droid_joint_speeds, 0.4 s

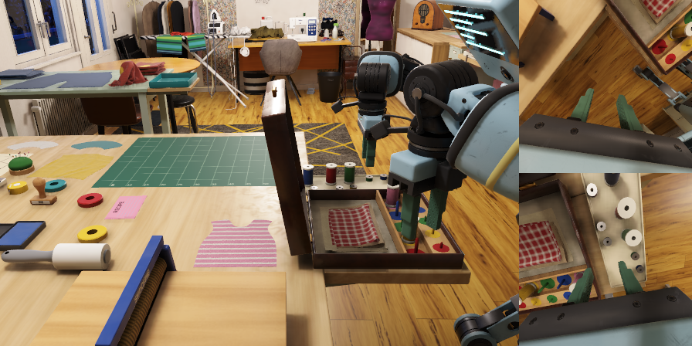R joints 147 43 -92 113 111 -96 71, 452 -178 103, 0 -1 -100, 1 -100 1, 46. L joints 150 56 -84 105 113 -112 -3, 455 300 182, 0 -1 -100, -84 -54 0, 42. Torso joints 294. Base. Camera 652 885 523, 7 -91 -40, -100 -6 -3

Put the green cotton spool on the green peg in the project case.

[-0.10, 0.23, -0.02, -0.18, -0.15, -0.08, -0.41, 0.58, 0.00, 0.00, 0.00, 0.00, 0.00, 0.00, 0.00, 0.62, 0.000, 0.000, 0.000, 0.000]
